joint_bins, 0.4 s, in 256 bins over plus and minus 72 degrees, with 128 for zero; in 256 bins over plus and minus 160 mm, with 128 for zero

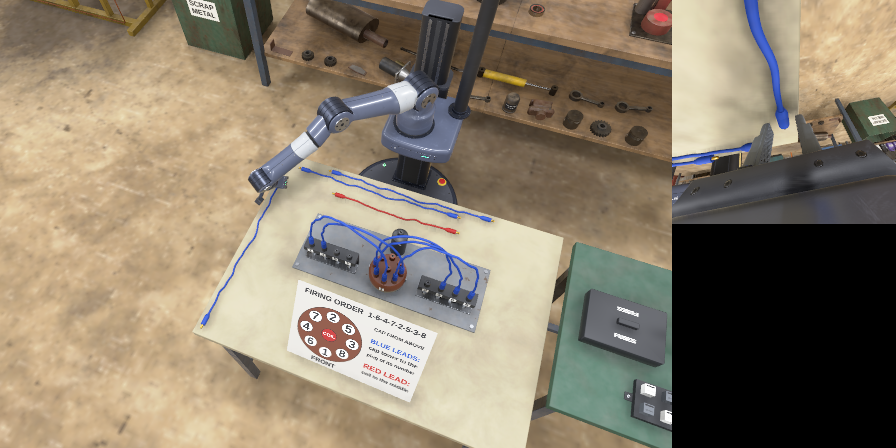R joints 38 82 29 -24 96 -42, 453 -419 26, -58 -7 -81, 14 -99 -1, 34. Torso joints 539. Base. Camera 1329 211 1529, -45 -20 -87, -37 93 -3

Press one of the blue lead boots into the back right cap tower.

128 129 128 128 127 128 80 128 128 128 128
